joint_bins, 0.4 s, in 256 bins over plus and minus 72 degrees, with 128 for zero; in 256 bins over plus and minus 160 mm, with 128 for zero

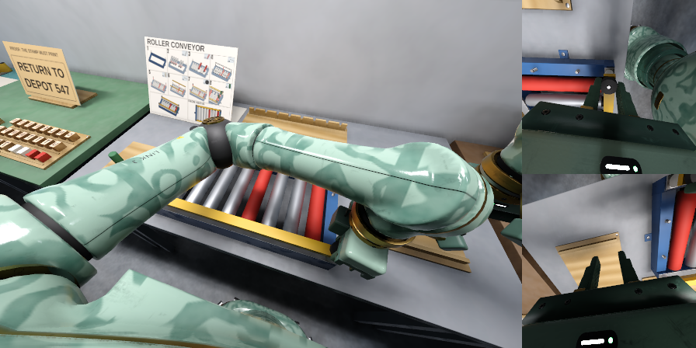R joints 142 55 -126 130 132 -90 92, 399 -244 157, 1 0 -100, 0 100 0, 33. L joints 87 -8 -78 108 132 -137 -117, 311 -95 118, 1 1 -100, -98 20 -1, 27. Torso joints 248. Base. Head 17 52. Camera 177 22 467, 59 18 -78, 30 -95 0

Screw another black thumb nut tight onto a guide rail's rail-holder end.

128 128 128 128 128 128 128 77 128 128 128 128 128 128 129 100 128 128 128 128 128 128
